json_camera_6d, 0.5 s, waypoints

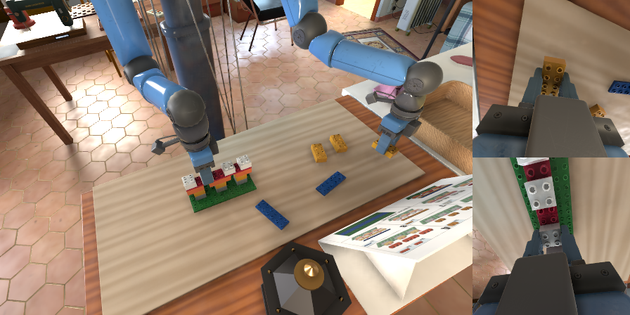R -83 45 678, 8 65 76, 37 69 -63, 33. L 443 -34 743, 8 66 75, -83 46 -32, 30. Base. Camera 1432, -7 -65 -75
{"right": {"position": [-0.083, 0.045, 0.678], "rotation": [0.927, -0.329, 0.181, 0.366, 0.685, -0.629], "gripper": 0.033}, "left": {"position": [0.443, -0.034, 0.743], "rotation": [0.560, 0.595, -0.577, -0.825, 0.464, -0.322], "gripper": 0.030}, "base": [0.000, 0.000, 0.000]}

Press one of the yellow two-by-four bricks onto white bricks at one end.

{"right": {"position": [-0.086, 0.035, 0.667], "rotation": [0.929, -0.323, 0.179, 0.361, 0.686, -0.632], "gripper": 0.048}, "left": {"position": [0.301, -0.024, 0.709], "rotation": [0.154, 0.735, -0.661, -0.985, 0.163, -0.048], "gripper": 0.000}, "base": [0.000, 0.000, 0.000]}
